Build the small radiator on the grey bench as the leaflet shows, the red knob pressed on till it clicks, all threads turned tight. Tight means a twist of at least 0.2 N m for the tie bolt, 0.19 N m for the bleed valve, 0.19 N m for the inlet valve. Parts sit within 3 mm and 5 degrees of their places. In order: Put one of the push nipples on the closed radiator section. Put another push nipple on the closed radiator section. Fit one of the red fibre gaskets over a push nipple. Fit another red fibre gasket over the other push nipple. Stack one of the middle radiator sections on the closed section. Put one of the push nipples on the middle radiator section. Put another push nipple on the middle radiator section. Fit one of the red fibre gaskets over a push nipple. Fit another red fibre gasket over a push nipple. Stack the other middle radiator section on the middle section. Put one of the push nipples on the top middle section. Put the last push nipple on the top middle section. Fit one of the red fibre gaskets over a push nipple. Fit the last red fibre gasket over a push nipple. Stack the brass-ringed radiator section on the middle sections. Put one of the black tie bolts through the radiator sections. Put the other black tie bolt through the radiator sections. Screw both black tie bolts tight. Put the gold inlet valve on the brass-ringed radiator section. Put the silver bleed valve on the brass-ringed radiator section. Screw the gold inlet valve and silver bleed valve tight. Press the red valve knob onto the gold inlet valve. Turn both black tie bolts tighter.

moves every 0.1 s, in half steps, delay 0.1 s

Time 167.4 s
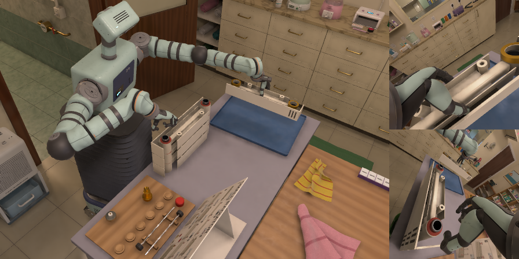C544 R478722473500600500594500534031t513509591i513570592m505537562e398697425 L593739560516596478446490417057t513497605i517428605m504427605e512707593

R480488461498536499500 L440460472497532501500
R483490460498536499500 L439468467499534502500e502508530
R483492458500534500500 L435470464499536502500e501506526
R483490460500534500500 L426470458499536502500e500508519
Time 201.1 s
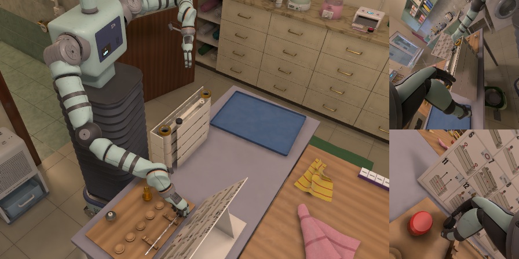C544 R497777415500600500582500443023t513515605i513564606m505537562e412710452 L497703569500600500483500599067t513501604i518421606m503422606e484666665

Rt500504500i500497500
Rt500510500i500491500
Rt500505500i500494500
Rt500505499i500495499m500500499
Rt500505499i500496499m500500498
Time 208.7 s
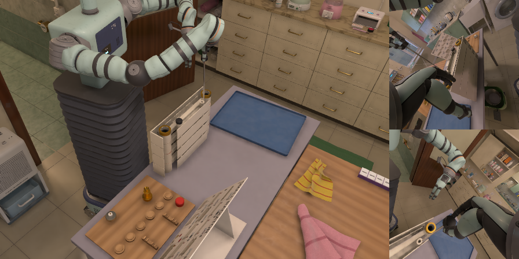C544 R516668522492600503518498598012t513523605i513556605m506538553e457659476 L497703570500600500483500599067t513501604i518421606m503422606e484666665

R497496497
R496496494
hold
hold
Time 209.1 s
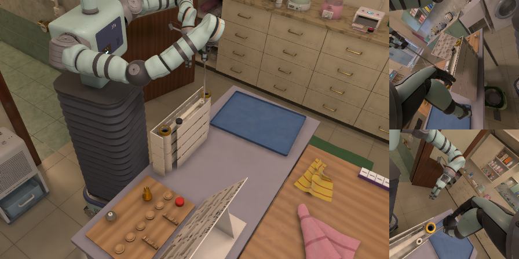C544 R516668522492600504518498598012t513523605i513556605m506538553e457659476 L497703570500600500483500599067t513501604i518421606m503422606e484666665

hold
R496498499
R499500497501500503500
R499502496501500509500
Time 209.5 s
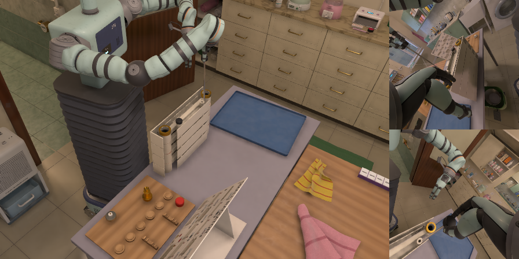C544 R516668522492600504518498598012t513523605i513556605m506538553e457659476 L497703570500600500483500599067t513501604i518421606m503422606e484666665

R500502494501500509500
hold
hold
hold
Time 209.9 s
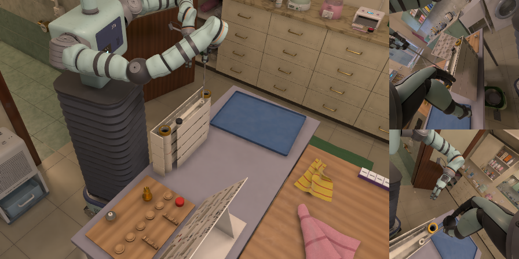C544 R516669521487599505518498598012t513523605i513556605m506538553e458658478 L497703570500600500483500599067t513501604i518421606m503422606e484666665

R496498499
R496502499
R496506499
R498508499
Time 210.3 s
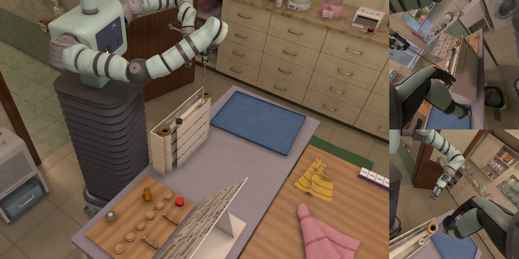C544 R516670521487599504518498598012t513523605i513556605m506538553e458658478 L497703570500600500483500599067t513501604i518421606m503422606e484666665

R496506499
R496506501
R496508499
R496508499
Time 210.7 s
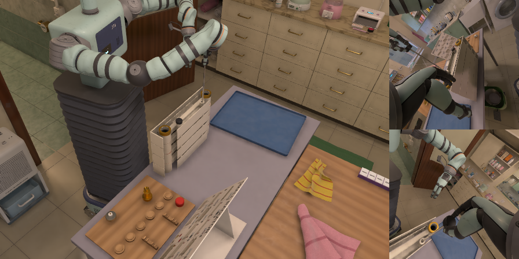C544 R517672521487599504518498598012t513523605i513556605m506538553e458660477 L497703570500600500483500599067t513501604i518421606m503422606e484666665

R496508499499500502500
R496506499
R496502499
hold
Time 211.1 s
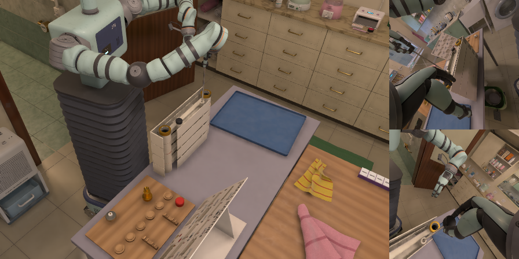C544 R517674521486599504518498598012t513523605i513556605m506538553e458661478 L497703570500600500483500599067t513501604i518421606m503422606e484666665

hold
R494514498
R494534498t501512497i502488497
R496544499t500511497i501490497
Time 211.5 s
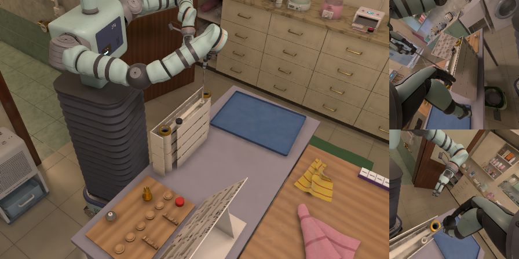C544 R516677521486599504518499598012t513523605i513556605m506538553e457663477 L497703570500600500483500599067t513501604i518421606m503422606e484666665

R497552497t500510498i501490498
R497562497t501509498i501491498
R496566499
R496568499t501508498i501492498
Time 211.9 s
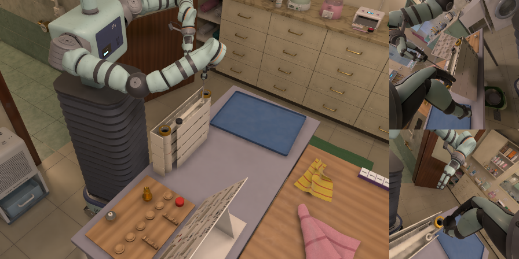C544 R517691521486599504518499598012t512523605i513557605m506538553e456671476 L497703570500600500483500599067t513501604i518421606m503422606e484666665

R496570501
R496570501
R495566496m500500501
R495556496
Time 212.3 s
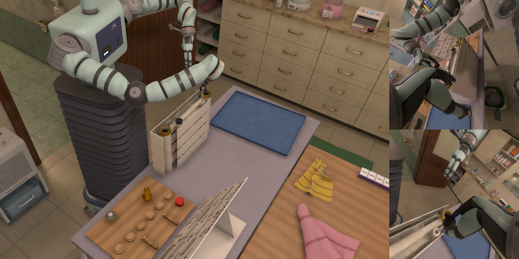C544 R516707521486599504518498598012t513522605i512557605m506538553e454682477 L497703570500600500483500599067t513501604i518421606m503422606e484666665

R496544499
R496530499
R496522499
R498518499
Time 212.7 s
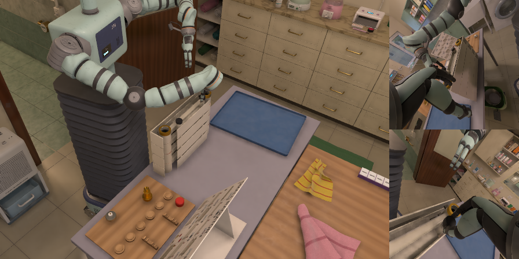C544 R516716521486599504518498598012t513522605i512557605m506538553e452688478 L497703570500600500483500599067t513501604i518421606m503422606e484666665

R496518499t500506499i501494499
Rt500502500i500498500
Rt500499500i500501500
R498496499t500499500i500501500
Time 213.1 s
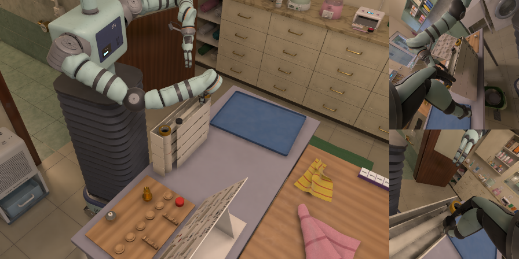C544 R516720521486599504518498598014t513522605i512558606m506538553e451690478 L497703570500600500483500599067t513501604i518421606m503422606e484666665

Rt500498500i500502500
Rt500498500i500502500
Rt500494500i500505500m500500501
Rm500499504
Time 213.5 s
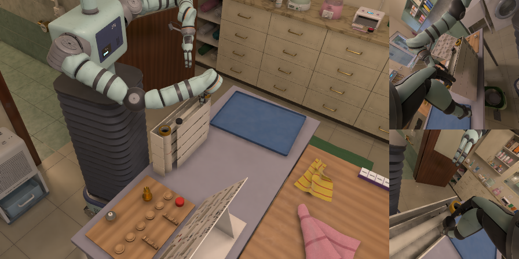C544 R516720521486599504518498598017t512520605i512560606m506538553e452689479 L497703570500600500483500599067t513501604i518421606m503422606e484666665

Rm500500505
Rm500500505
Rm500500505
Rm500499504
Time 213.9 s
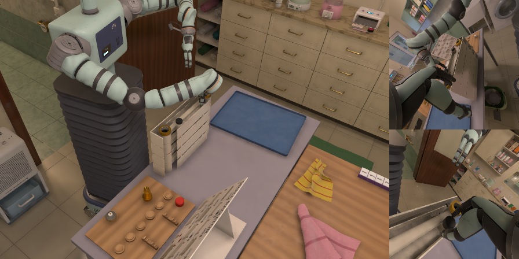C544 R516720521486599504518498598023t512515605i512564606m505538559e452689479 L497703570500600500483500599067t513501604i518421606m503422606e484666665

R496496499
R496488499
R496476499
R496466499
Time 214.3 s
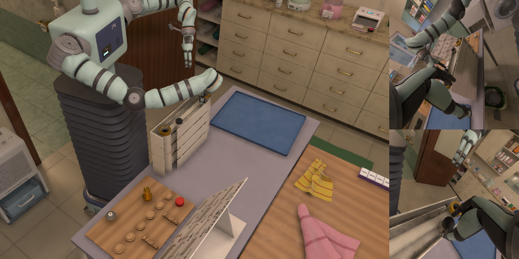C544 R516718521486599504518499598023t512515605i512564606m506537562e452689478 L497703570500600500483500599067t513501604i518421606m503422606e484666665

R496464499
R496476499
hold
hold
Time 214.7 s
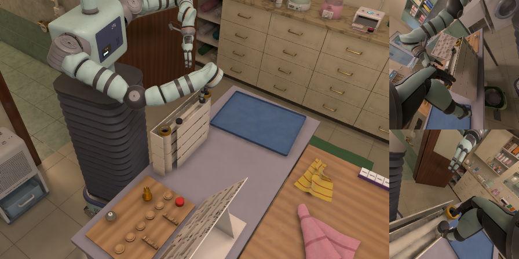C544 R516713521486599504518499598023t512515605i512564606m506537562e452686477 L497703570500600500483500599067t513501604i518421606m503422606e484666665

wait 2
Lt500502500i499497500m500511498
R496496499 Lt499506500i497493499m501530485
Lt500509499i496491498m502537469
Lt500508498i496493498m502530464
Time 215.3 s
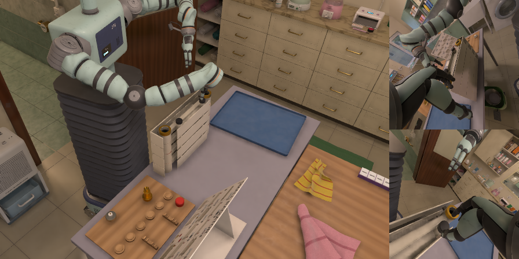C544 R516713521486599504518498598023t512515605i512564606m506537562e452686477 L497703570500600500483500599063t513504605i516417605m503442598e484666665

Lt500505499m501514473
Lm501505487
Lm500502494
Lm500500496
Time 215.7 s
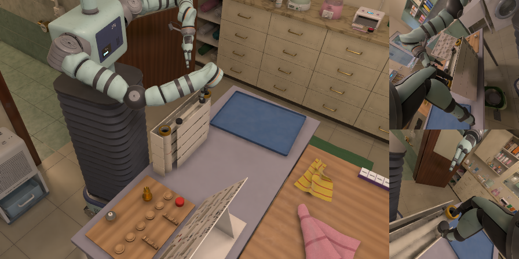C544 R516713521486599504518498598023t512515605i512564606m506537562e452686477 L497703570500600500483500599061t513511603i513411604m505463566e484666665

Lm500500497
hold
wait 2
R473496463498500495500t500501500i500499500 L512504460t500492502i500509502
R447492428497500490500e454534434 L528510423t500486502i500515502
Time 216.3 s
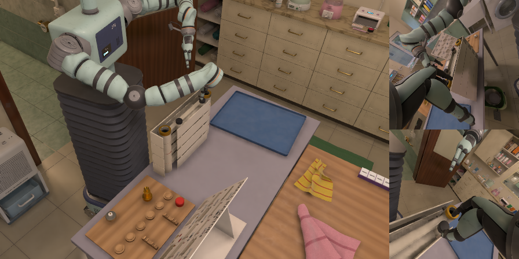C544 R516713521486599504518498598023t512515605i512564606m506537562e452686477 L497703570500600500483500599061t512511603i513411604m505463563e484666665

R440492412499500491500 L532510405t500484501i500517501
R441494411498498493500 L533510403i500512500
R440494414496498492500 L531512407t500492500i500511500
R439494421497500490500 L531512413499500497500t500490500i500505500
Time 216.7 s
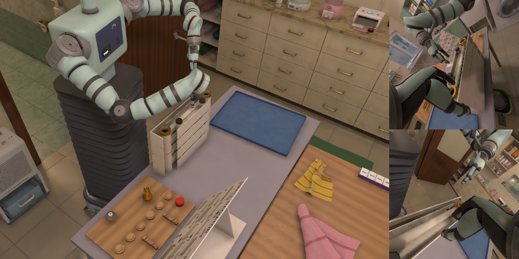C544 R505712504493600502518499598022t512515605i512563606m506537562e440692462 L505706551499600500484499599037t513495605i513429605m505464563e495673646

R444500426498500493500 L531512415t500495500i500505500
R451506435498500495500 L531512413i500503500
R469504461 L532516418t500498500i500503500
L526520429t500497500
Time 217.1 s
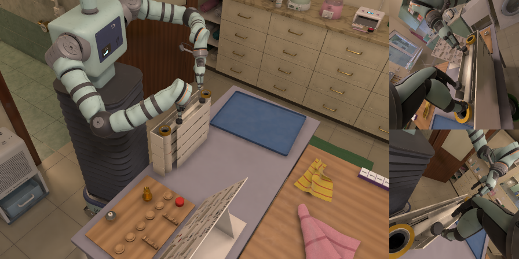C544 R493712488500600500519500598022t512515605i512563606m506537562e426695449 L512710532499600501484499599027t513488605i513435605m505464563e500677626

L515514459t500500499
Lt501490498i501511498m500500499
Lt500498500i500501500m500499500
R496496505 Lt501491499i501508499m500500499
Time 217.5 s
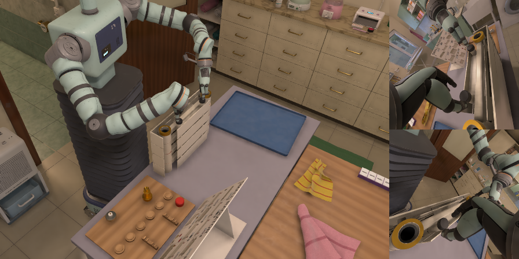C544 R492713485500600500519500598022t512515605i512563606m506537562e425695448 L516713521500600501484499599023t513486604i513438605m505464562e501679616

L497496501t499502501i499495501m500500501
hold
Re505506508
R499498502 Lt500502500
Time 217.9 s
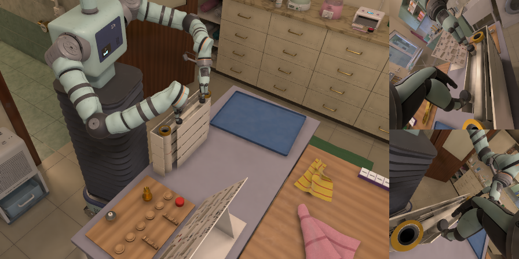C544 R492713486500600500519500598022t512515605i512563606m506537562e425695448 L516713522500600500484500599019t513482604i513439605m505463562e501679616

Li500499500
hold
hold
hold
R497512503500486500500 L499510504500486500500
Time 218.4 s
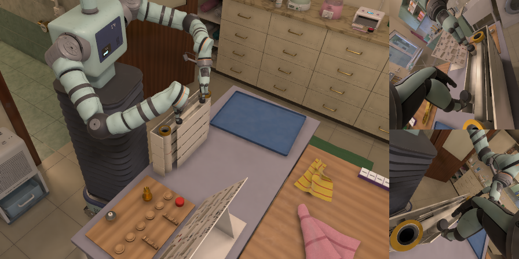C544 R492713486500600500519500598022t512515605i512563606m506537562e425696449 L516713522500600500484500599022t513484604i513437606m505463563e501679616

R496524505500472500500 L499522504500472500500
R495524507500466500500 L499524502500468500500
R498520506500464500500 L499520502498466499500e495520496
R499512502500464500500 L497514503498464499500
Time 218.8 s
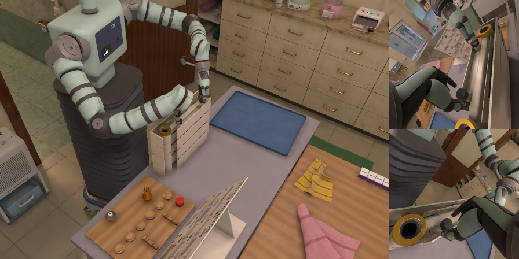C544 R492718486499600500501500600022t512515605i512563606m506537562e427696451 L516717522500600500467500594022t513484604i513437606m505463563e500681617

R497506501500464500500 L497508503500460500500
R497500501500466500500 L497502501502444501500
R497498501500466500500 L497498501502424501500
R497498501498464499500 L496496501500416500500
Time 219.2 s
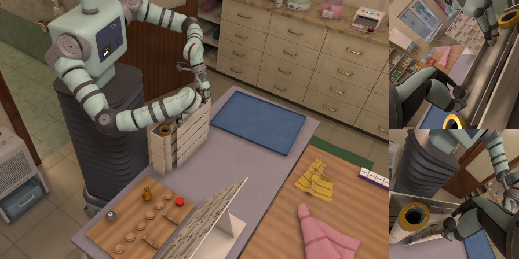C544 R492720487499600500474500596022t512515605i512563606m506537562e432693453 L516720522500600500437500578022t513484604i513437606m505463563e500683614

R497496501498464499500 L498496499501414498500
R497496501500466500500e523470506 L498496499501414498500
R497496501500468500500t500504500i500496500 L497498501501420498500t500497500i500504500
R497496501500476500500t500506500i500493500e516472504 L497498501500448500500t500495500i500506500
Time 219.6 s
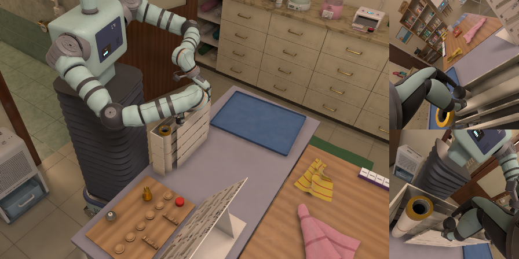C544 R492720487500600500448500585022t512515605i512563606m506537562e437688455 L516720522500600500403500523022t513484604i513437606m505463563e499681602

R499498504500488500500t500506500 L497496501500478500500t500495500i500506500
R499496504500498500500t500506500i500493500e503490499 L497496503500496500500t500495500i500506500
R497496503500512500500i500497500e495496492 L496496505500512500500t500496500i500505500
R497496503498552499500t501505499i501494499 L499498504500550500500t500499500i500503499
